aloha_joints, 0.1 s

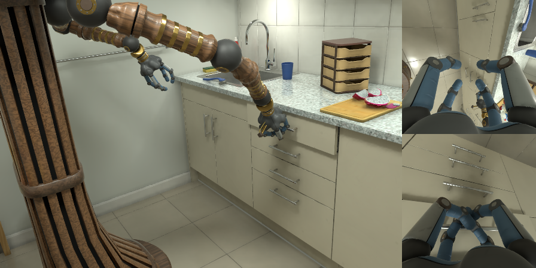R joints 23 67 -115 52 62 -26 -9, 917 -146 768, 52 17 -84, 34 86 39, 0, tips 0 3 130, 0 7 151, -12 5 151, 4 -8 152. L joints 82 84 -117 137 31 -61 -63, 580 358 1019, 57 0 -82, 58 71 41, 57, tips 0 39 179, 38 0 179, 0 -39 179, -38 0 179. Torso joints 455. Base. Camera -214 -1323 1413, 47 81 -35, 84 -53 -8
[1.437, 1.470, -2.048, 2.384, 0.544, -1.065, -1.099, 0.29, 0.000, 0.039, 0.179, 0.038, 0.000, 0.179, 0.000, -0.039, 0.179, -0.038, 0.000, 0.179, 0.399, 1.164, -2.015, 0.910, 1.090, -0.456, -0.160, 0.00, 0.000, 0.003, 0.130, 0.000, 0.007, 0.151, -0.012, 0.005, 0.151, 0.004, -0.008, 0.152, 0.455, 0.000, 0.000, 0.000]

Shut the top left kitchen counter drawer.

[1.436, 1.470, -2.048, 2.383, 0.545, -1.065, -1.099, 0.29, 0.000, 0.039, 0.179, 0.038, 0.000, 0.179, 0.000, -0.039, 0.179, -0.038, 0.000, 0.179, 0.378, 1.160, -2.004, 0.867, 1.147, -0.456, -0.216, 0.07, 0.000, -0.008, 0.154, 0.015, -0.003, 0.026, -0.015, 0.033, 0.024, -0.034, -0.011, 0.023, 0.455, 0.000, 0.000, 0.000]
